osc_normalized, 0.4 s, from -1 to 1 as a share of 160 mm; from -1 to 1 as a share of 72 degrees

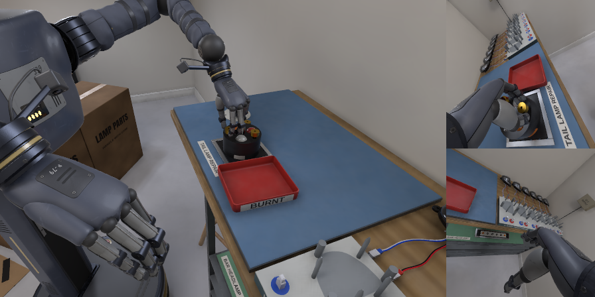R 430 -262 208, 0 0 -100, 100 0 0, 96, tips 15 -12 123, 21 106 124, 4 106 125, -13 107 122, -28 104 102. L 502 196 106, 0 0 -100, -72 69 0, 27, tips 15 -26 124, 24 -68 126, 6 -68 125, -10 -40 66, -22 -39 59. Base. Camera 595 -430 497, -14 79 -59, 98 18 1

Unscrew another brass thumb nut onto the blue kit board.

[0.000, 0.000, 0.000, 0.000, 0.000, 0.000, -1.00, 0.000, 0.000, 0.000, 0.000, 0.000, 0.000, 0.000, 0.000, 0.000, 0.000, 0.000, 0.000, 0.000, 0.000, 0.000, 0.003, 0.005, -0.003, 0.002, 0.001, -0.435, 0.44, 0.000, 0.000, 0.000, 0.000, 0.000, 0.000, 0.000, 0.000, 0.000, 0.000, 0.000, 0.000, 0.000, 0.000, 0.000, 0.000, 0.000, 0.000]
